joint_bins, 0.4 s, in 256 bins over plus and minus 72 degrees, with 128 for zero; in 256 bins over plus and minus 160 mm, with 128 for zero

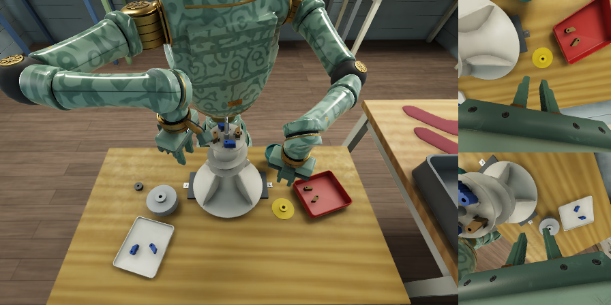R joints 102 58 -91 125 -122 112 -16, 391 -240 327, -1 0 -100, 72 -69 -1, 31. L joints 77 9 -77 77 107 -117 58, 507 18 215, 0 2 -100, 73 69 2, 20. Torso joints 335. Base. Camera 743 -247 794, -55 20 -81, 36 93 -1

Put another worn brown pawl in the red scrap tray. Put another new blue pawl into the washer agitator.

111 137 123 113 120 110 129 71 144 110 124 117 144 123 154 47 128 128 128 128
